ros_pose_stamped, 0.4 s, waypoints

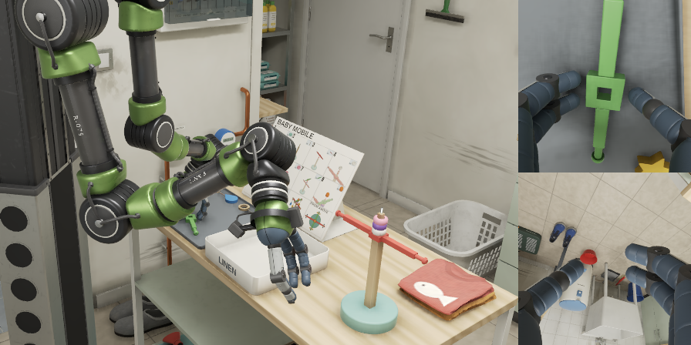R 513 -376 377, 35 -15 -92, 19 98 -9, 38, tips 0 -28 145, 12 27 147, -12 27 146. L 128 491 25, 0 0 -100, -92 -40 0, 44, tips 0 31 145, 12 -30 147, -12 -31 147. Base. Camera 549 -1253 964, -11 91 -40, 99 13 3
right_pose: {position: {x: 0.5132, y: -0.3757, z: 0.3767}, orientation: {x: 0.086, y: 0.977, z: -0.061, w: 0.184}}
right_gripper: {position: 0.0384}
right_thumb: {thumb_x: 0.0000, thumb_y: -0.0283, thumb_z: 0.1454}
right_index: {index_x: 0.0115, index_y: 0.0272, index_z: 0.1466}
right_middle: {middle_x: -0.0115, middle_y: 0.0272, middle_z: 0.1465}
left_pose: {position: {x: 0.1277, y: 0.4908, z: 0.0247}, orientation: {x: 0.836, y: -0.549, z: 0.000, w: 0.000}}
left_gripper: {position: 0.0445}
left_thumb: {thumb_x: 0.0000, thumb_y: 0.0312, thumb_z: 0.1453}
left_index: {index_x: 0.0115, index_y: -0.0301, index_z: 0.1469}
left_middle: {middle_x: -0.0115, middle_y: -0.0306, middle_z: 0.1468}
base: {forward: 0.0000, left: 0.0000, turn_left: 0.000}

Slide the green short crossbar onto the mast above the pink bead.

right_pose: {position: {x: 0.5131, y: -0.3758, z: 0.3768}, orientation: {x: 0.086, y: 0.977, z: -0.061, w: 0.184}}
right_gripper: {position: 0.0383}
right_thumb: {thumb_x: 0.0000, thumb_y: -0.0284, thumb_z: 0.1454}
right_index: {index_x: 0.0115, index_y: 0.0265, index_z: 0.1465}
right_middle: {middle_x: -0.0115, middle_y: 0.0274, middle_z: 0.1465}
left_pose: {position: {x: 0.1274, y: 0.4907, z: 0.0238}, orientation: {x: 0.836, y: -0.549, z: 0.000, w: -0.001}}
left_gripper: {position: 0.0347}
left_thumb: {thumb_x: 0.0000, thumb_y: 0.0262, thumb_z: 0.1453}
left_index: {index_x: 0.0115, index_y: -0.0241, index_z: 0.1469}
left_middle: {middle_x: -0.0115, middle_y: -0.0256, middle_z: 0.1468}
base: {forward: 0.0002, left: -0.0001, turn_left: 0.000}
